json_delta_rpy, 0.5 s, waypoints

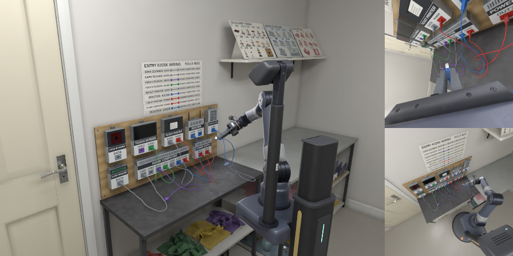R 534 22 289, 25 80 -55, 53 -58 -61, 11. Base. Camera -865 976 820, 85 -46 -27, -48 -88 0

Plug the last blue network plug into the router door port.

{"arm": {"position": {"x": 43.4, "y": -8.3, "z": 25.5}, "rotation": {"roll": 18.2, "pitch": 15.6, "yaw": -15.2}, "grip": 0.00}, "base": {"forward": 0.2, "left": 0.0, "turn_left": 0.0}}
